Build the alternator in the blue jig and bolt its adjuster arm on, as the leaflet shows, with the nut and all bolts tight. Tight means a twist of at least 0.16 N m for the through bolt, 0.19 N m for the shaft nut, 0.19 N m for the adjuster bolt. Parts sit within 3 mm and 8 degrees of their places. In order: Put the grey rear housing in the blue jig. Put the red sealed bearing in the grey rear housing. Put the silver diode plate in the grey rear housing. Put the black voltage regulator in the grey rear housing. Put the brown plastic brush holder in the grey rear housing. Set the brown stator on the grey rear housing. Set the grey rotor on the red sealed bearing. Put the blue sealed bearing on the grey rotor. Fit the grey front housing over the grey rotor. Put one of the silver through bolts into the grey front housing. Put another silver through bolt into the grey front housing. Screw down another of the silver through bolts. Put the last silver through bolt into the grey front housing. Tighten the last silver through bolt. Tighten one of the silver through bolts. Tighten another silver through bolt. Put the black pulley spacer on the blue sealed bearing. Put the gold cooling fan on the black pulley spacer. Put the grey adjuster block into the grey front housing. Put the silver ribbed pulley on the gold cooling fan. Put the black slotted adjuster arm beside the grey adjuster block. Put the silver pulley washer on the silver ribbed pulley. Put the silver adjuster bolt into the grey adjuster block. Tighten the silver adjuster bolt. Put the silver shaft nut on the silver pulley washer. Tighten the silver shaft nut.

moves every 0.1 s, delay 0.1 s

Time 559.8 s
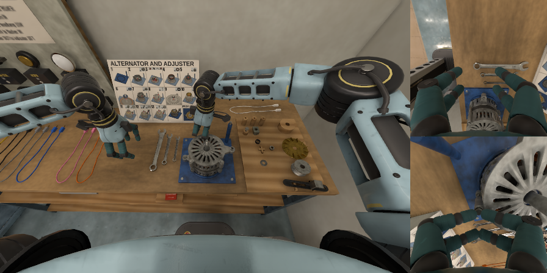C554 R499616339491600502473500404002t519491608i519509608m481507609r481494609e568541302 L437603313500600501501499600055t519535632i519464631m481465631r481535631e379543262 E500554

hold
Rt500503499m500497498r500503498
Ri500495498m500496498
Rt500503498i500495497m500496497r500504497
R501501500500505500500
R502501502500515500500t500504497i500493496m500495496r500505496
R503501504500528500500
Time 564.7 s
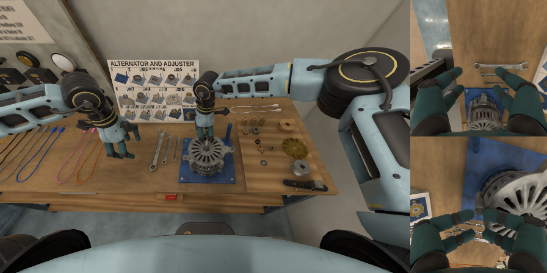C554 R499617337492600498520500402011t519486609i519514609m481514609r481487609e567537302 L437603313500600501501499600055t519535632i519464631m481465631r481535631e379543262 E500554

Rt500505500i500495500m500495500r500505500
R501499498500501501500
Rt500505500i500495500r500505500
Rt500505500i500500499m500495500r500505500
Rt500500499i500501500m500495501r500505500
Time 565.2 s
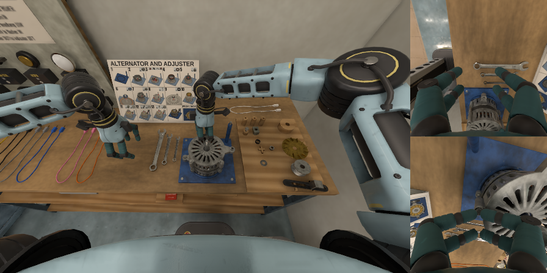C553 R498616337491600498519500402003t519491610i519510610m481509609r481492609e567537302 L437603313500600501501499600055t519535632i519464631m481465631r481535631e379543262 E500554

Rt500501499i500499499m500499500r500500499
Rt500502498i500494497m500498497r500503497
Rt500503498m500497496
Rm500497497
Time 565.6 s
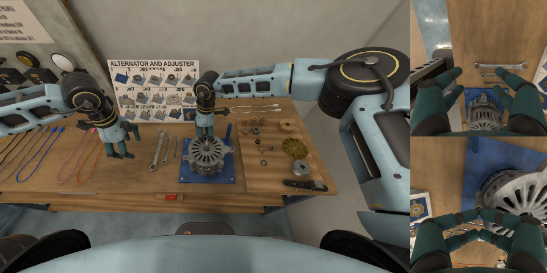C554 R498616337491600498519500402001t519492609i519509608m481507608r481493609e567537302 L437603313500600501501499600055t519535632i519464631m481465631r481535631e379543262 E500554

R501501499500501500500t500503498r500503498
R501501500500506500500t500504498i500495497m500497498r500504497
R500501501500513500500
R500501503500525500500i500494497m500496497r500505497
R501501505500535500500e494493499
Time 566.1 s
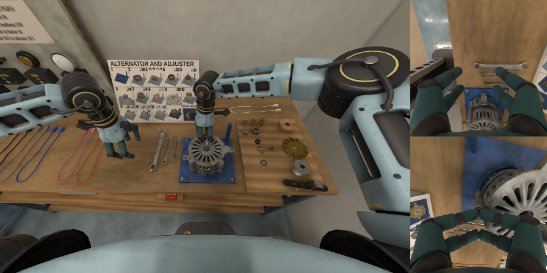C553 R498616337491600499513500401001t519492609i519509608m481507608r481494608e567537302 L437603313500600501501499600055t519535632i519464631m481465631r481535631e379543262 E500554

R501501506500543500500t500505497i500493496m500495496r500506496
R502501506500547500500i500492495m500494496
R504501506500548500500t500506496m500493495r500506495
R504501505500546501500i500491494r500507495
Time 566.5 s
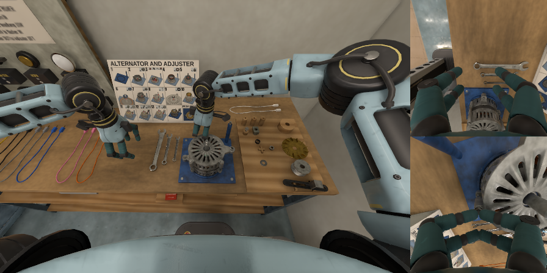C553 R499616340492600503464500407000t519492609i519508608m481506607r481495608e564533301 L437603313500600501501499600055t519535632i519464631m481465631r481535631e379543262 E500554

R504501504500538500500
R504501502501529500500t500507495i500490493m500492494r500508494
R503501501501517500500
Rt500508494i500489492m500491493r500509493
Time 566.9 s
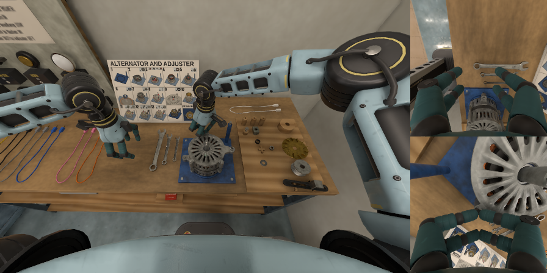C553 R500616341494600506432500427000t519492609i519508608m481506607r481495608e563532301 L437603313500600501501499600055t519535632i519464631m481465631r481535631e379543262 E500554

hold
Rt500509494i500488491m500490492r500510492
R501501499500501500500
Rt500509493i500487490m500489491r500511491
Rt500510492i500486489r500511490
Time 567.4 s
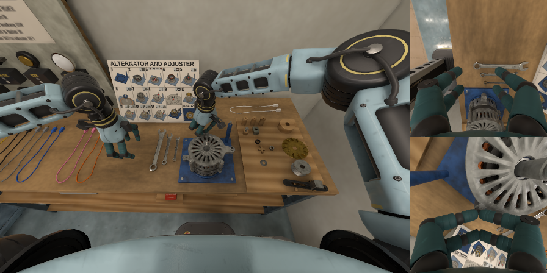C553 R500616341494600506427500432000t519492609i519508608m481506607r481495608e563531301 L437603313500600501501499600055t519535632i519464631m481465631r481535631e379543262 E500554

R501501499500503500500i500486488m500488490
R502501500500509500500i500485488r500512489
R503501501500519501500
R505501502501530501500t500511491i500484487m500487489r500513488
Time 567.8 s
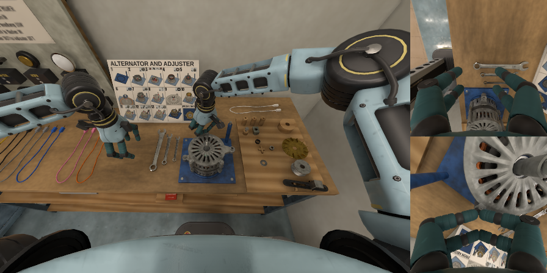C553 R500616342495600506423500436000t519492609i519508608m481505607r481495607e563531301 L437603313500600501501499600055t519535632i519464631m481465631r481535631e379543262 E500554

R506501502501540500500
R507501502500545500500t500512490i500483485m500486487r500514487
R508501501500548500500
R508501500500548500500i500482484r500515486e490490496
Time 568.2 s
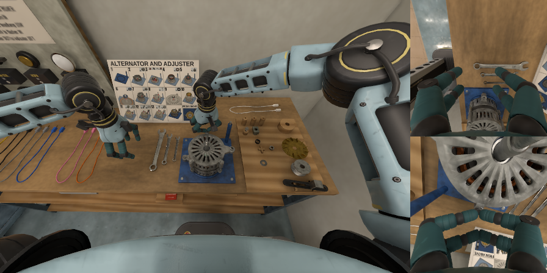C553 R502616343498600508403500475000t519492609i519508608m481505607r481495607e562529300 L437603313500600501501499600055t519535632i519464631m481465631r481535631e379543262 E500554

R508501499500543500500t500513489m500485486r500515485
R506501498500534500500
R504501498501523500500t500513488i500481482m500484484r500516484
hold
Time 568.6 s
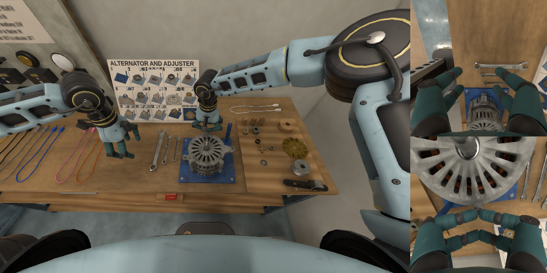C553 R504616343501600508402500520000t519492609i519508608m481505607r481496607e559526299 L437602313500600501501499600055t519535632i519464631m481465631r481535631e379543262 E500554

hold
R501501499500502500500t500514487i500480480m500483483r500517482
hold
hold
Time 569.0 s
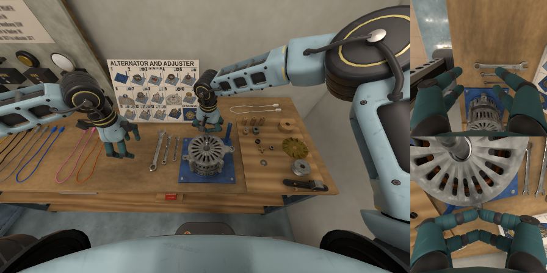C553 R505616343502600508404499527000t519492609i519508608m481505607r481496607e559525299 L437602313500600501501499600055t519535632i519464631m481465631r481535631e379543262 E500554

Rt500512490i500483485m500486487r500514487
Rt500504497i500494496m500495496r500505496
Rt500499500i500501500m500501500r500499500
Rt500496500i500503500m500503500r500497500
Rt500495500i500505500m500504500r500496500
hold
Rt500497500
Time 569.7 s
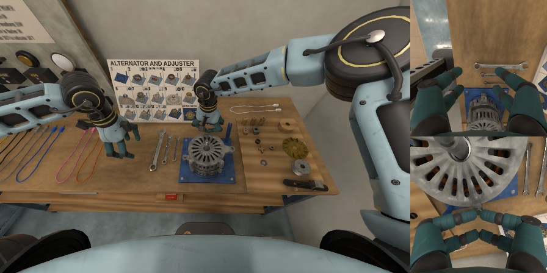C553 R505616343502600508404500527005t519489608i519510608m481508607r481493608e559525299 L437603313500600501501499600055t519535632i519464631m481465631r481535631e379543262 E500554

Rt500499500m500503500r500496500
R501499498500499500500m500503501r500496501
R500499499500493500500m500503501
R498498500500483500500i500500501
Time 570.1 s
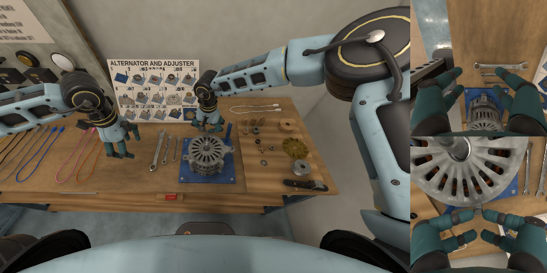C554 R505616342502600508404500527011t519486608i519513608m481511608r481489608e559525299 L437602313500600501501499600055t519535632i519464631m481465631r481535631e379543262 E500554

R495498500500466500500
R493498499500450500500m500501501r500499501
R492499497501439500500
R491500496501437500500
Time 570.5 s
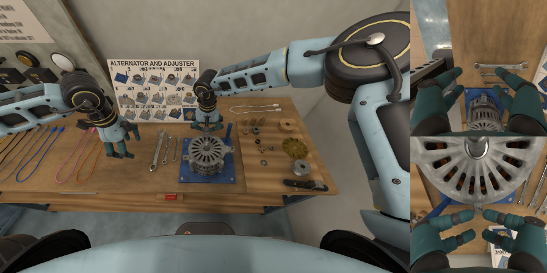C554 R503616343500600508400500495011t519486608i519513609m481513608r481487609e560527299 L437602313500600501501499600055t519535632i519464631m481465631r481535631e379543262 E500554

R493501495501447501500t500500501
R496501495500461501500
R499500496500477500500
hold
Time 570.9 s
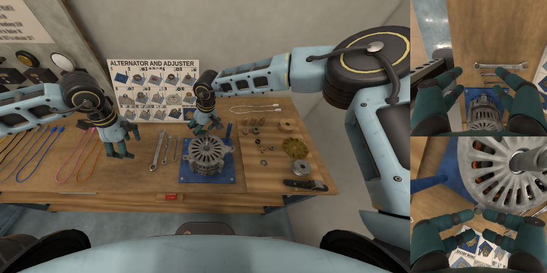C554 R500616342494600507422500438011t519486609i519513609m481513609r481487609e563530301 L437602313500600501501499600055t519535632i519464631m481465631r481535631e379543262 E500554

hold
hold
R501500499
hold
R500500499500497501500t500505500i500495500m500495500r500505500
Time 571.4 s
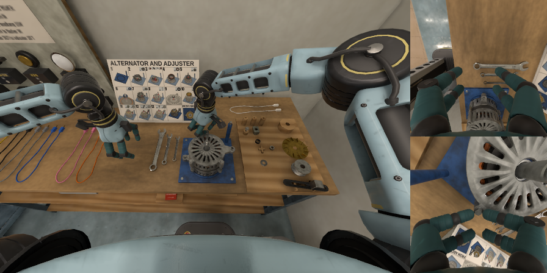C554 R500616341494600506428500430011t519486609i519513609m481513609r481487609e563531301 L437602313500600501501499600055t519535632i519464631m481465631r481535631e379543262 E500554

R500500499500493501500
R500500499500491500500t500505500i500495500m500495500r500505500
R500500498t500500499i500500499m500495500r500505500
Rt500499499i500500499m500495500r500505500
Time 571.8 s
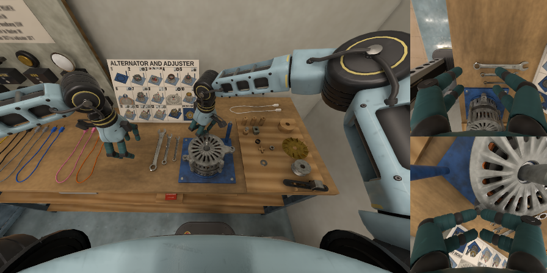C553 R500616341493600506433500426004t519490610i519510610m481509609r481491609e564532301 L437602313500600501501499600055t519535632i519464631m481465631r481535631e379543262 E500554

Rt500504497i500495496m500497497r500504497
Rt500504498i500495497
R501499499
Ri500497499m500498498
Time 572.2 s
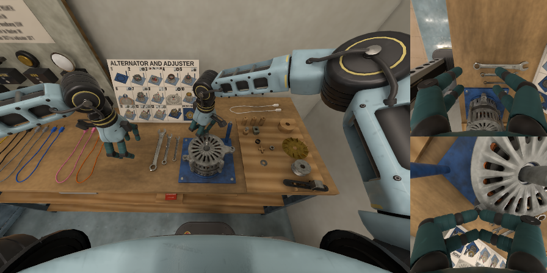C554 R499616341494600506434500424001t519491608i519509608m481507608r481494608e564532301 L437602313500600501501499600055t519535632i519464631m481465631r481535631e379543262 E500554

hold
R501500499500503501500
R502500500500509501500
R503501501500518500500t500503499i500496498m500497498r500503498
R505501502500530500500
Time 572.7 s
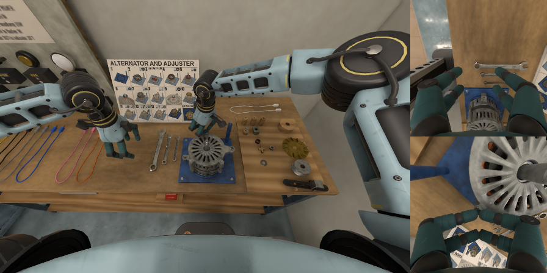C553 R500616341493600506430499428001t519492608i519508608m481507608r481494608e564532301 L437602313500600501501499600055t519535632i519464631m481465631r481535631e379543262 E500554

R506501503500539500500t500504498i500494497m500495497r500504497
R507501503501545500500
R508501502501548500500t500505497i500493496m500494496r500505496
R508501501500548500500
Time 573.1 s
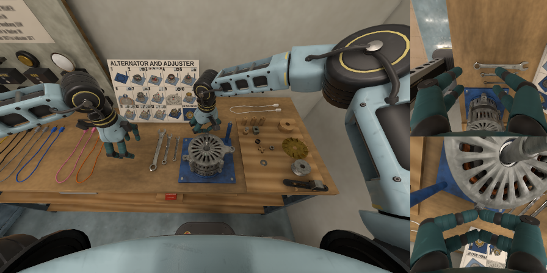C553 R501616343497600508407500464001t519492608i519508608m481506607r481494608e562530301 L437602313500600501501499600055t519535632i519464631m481465631r481535631e379543262 E500554

R508501500500543500500i500492495m500494496r500507495
R506501499500534500500
R504501498500522500500t500506496i500491494m500493495r500508494
R502501498501512500500
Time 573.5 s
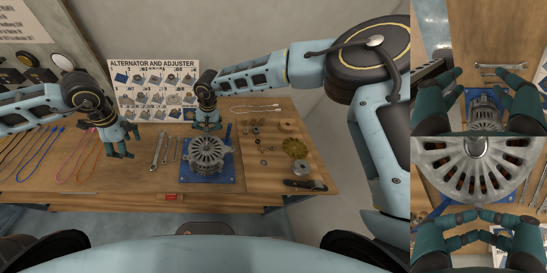C553 R504616343500600508400500509000t519492608i519508608m481506607r481495608e560527300 L437603313500600501501499600055t519535632i519464631m481465631r481535631e379543262 E500554

Rt500507495i500490493m500492494r500508493
hold
R500501499500501500500t500508495i500489492m500491493r500509493
Rt500508494i500488491m500490492r500510492
hold
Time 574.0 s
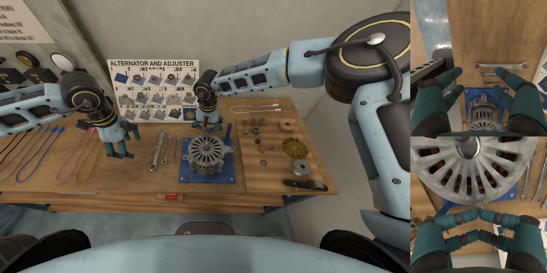C553 R504616343501600509401500515000t519492608i519508608m481506607r481495607e560526299 L437602313500600501501499600055t519535632i519464631m481465631r481535631e379543262 E500554

R500501499500501500500t500509493i500487490m500489491r500511491
R501501498500507500500
R502501498500512500500t500510493i500486489m500489490r500512490e495497499
R502501498500511500500
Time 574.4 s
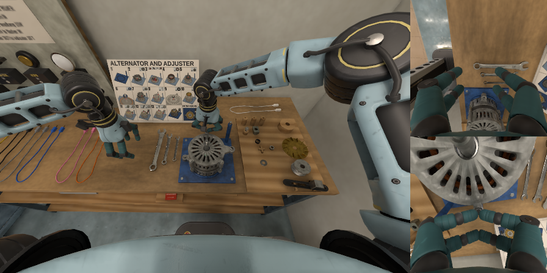C553 R504616343501600508402500519000t519492608i519508608m481505607r481495607e560526299 L436602313500600501501499600055t519535632i519464631m481465631r481535631e379543262 E500554

Rt500511492i500485488m500488489r500513489
R501501498501503500500
Rt500511491i500484487m500487488r500513488
hold
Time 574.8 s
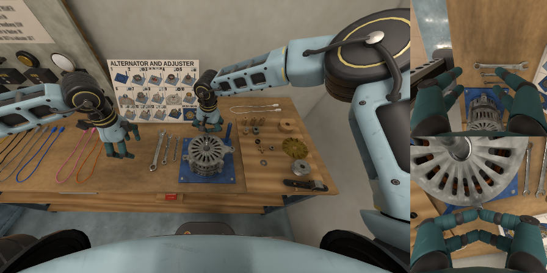C553 R505616343502600508404500527000t519492608i519508608m481505607r481495607e559525299 L437603313500600501501499600055t519535632i519464631m481465631r481535631e379543262 E500554

Rt500512490i500483485m500486487r500514486
Rt500506496i500491494m500492494r500508494
Rt500500501i500501500m500500501r500500501
Rt500498500i500502500m500502500r500498500
Rt500495500i500505500m500504499r500496499
R500501499m500504499
Rr500497499
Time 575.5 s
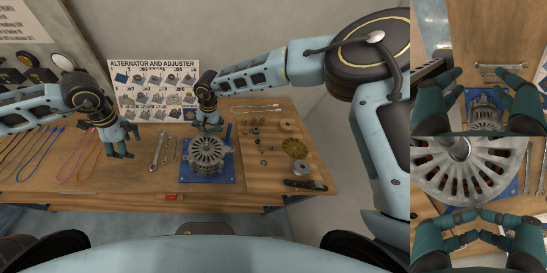C553 R505617342502600508404500527005t519489608i519511608m481508607r481492608e559525299 L437603313500600501501499600055t519535632i519464631m481465631r481535631e379543262 E500554

Ri500501500m500503500r500497500
Rm500503501r500496501
R501499499500496500500
R499498499500489500500t500500501i500501501m500502502r500498502
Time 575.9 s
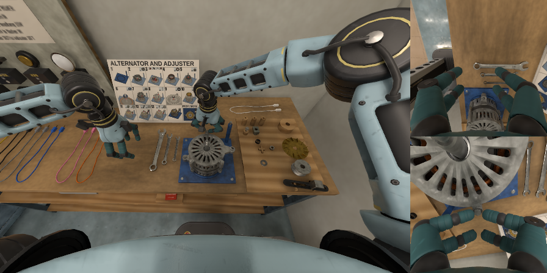C554 R505617343502600509404500527010t519487608i519513608m481511607r481489608e559525299 L437603313500600501501499600055t519535632i519464631m481465631r481535631e379543262 E500554

R497498500500474500500
R494498500500457500500m500501501r500499501
R492499499500444500500
R491500496500437500500
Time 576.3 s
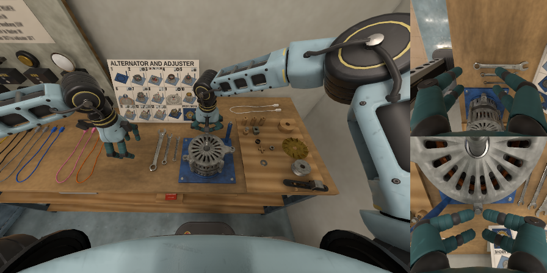C553 R503616343499600508400500495011t519487609i519514609m481513609r481487609e560527299 L437603313500600501501499600055t519535632i519464631m481465631r481535631e379543262 E500554

R492500495501441500500
R495501495501453500500
R498501496500469501500
R499500497500484501500
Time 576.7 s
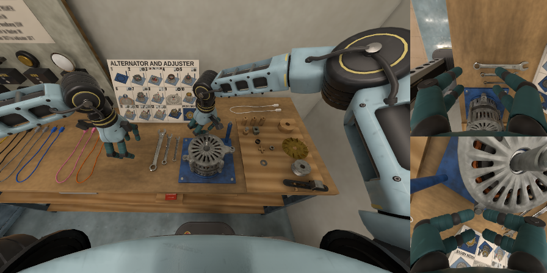C554 R500617342495600507422500437011t519487609i519514609m481513609r481487609e563531301 L437603313500600501501499600055t519535632i519464631m481465631r481535631e379543262 E500554

hold
hold
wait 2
Rt500505500i500495500m500495500r500505500
R502499498500500499500
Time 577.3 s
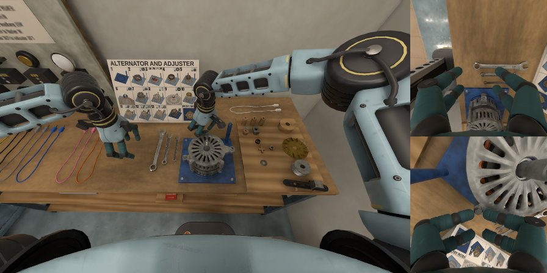C554 R500617341493600506428500430011t519487609i519514609m481513609r481487609e564532301 L437603313500600501501499600055t519535632i519464631m481465631r481535631e379543262 E500554

Rt500505500i500495500m500495500r500505500
Rt500500499i500499500m500495500r500505500
Rt500499499m500495500r500505500
Rt500503497i500495496m500497497r500503497
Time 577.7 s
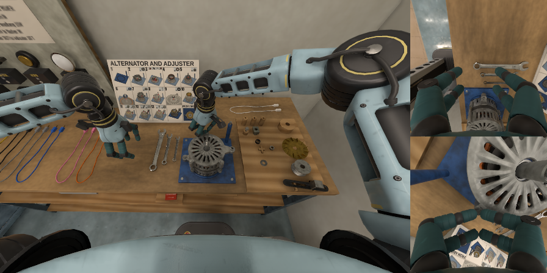C554 R500616341494600506428500430004t519490609i519510609m481507609r481493609e564531301 L437603313500600501501499600055t519535632i519464631m481465631r481535631e379543262 E500554

R501500499t500504498i500495497m500498497
Rr500502497
Rm500498498
R501500499500501500500t500503499i500496498r500503498
R501500500500506500500t500504498i500495497m500497498
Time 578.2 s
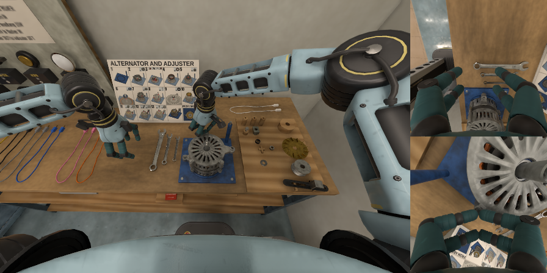C553 R500616341494600506428500430001t519492608i519508608m481506608r481493608e563531301 L437603313500600501501499600055t519535632i519464631m481465631r481535631e379543262 E500554

R502501501500513500500m500496497r500504497
R504501502501524501500i500494496r500505497
R505501503501535500500t500505497i500493495m500495496
R507501503501543500500
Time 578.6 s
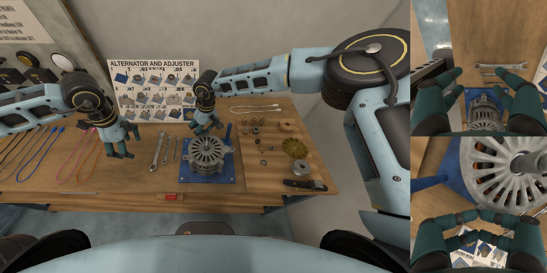C553 R501616342495600507417500444001t519492608i519508608m481506607r481494607e563531301 L437603313500600501501499600055t519535632i519464631m481465631r481535631e379543262 E500554

R508501502500547500500i500492495m500494496r500506496
R508501501500548500500t500506496i500491494r500506495
R508501500500546500500m500493495r500507495e492490496
R507501499501538500500t500507495i500490493r500507494
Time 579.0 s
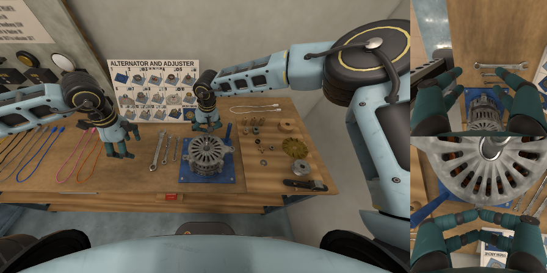C553 R503616343500600508400500492000t519492608i519508608m481506607r481494607e561528300 L437603313500600501501499600055t519535632i519464631m481465631r481535631e379543262 E500554

R505501499501528500500i500490492m500492494r500508494
R504501498501517500500
R502501498500509500500t500508494i500488491m500491493r500509493
hold
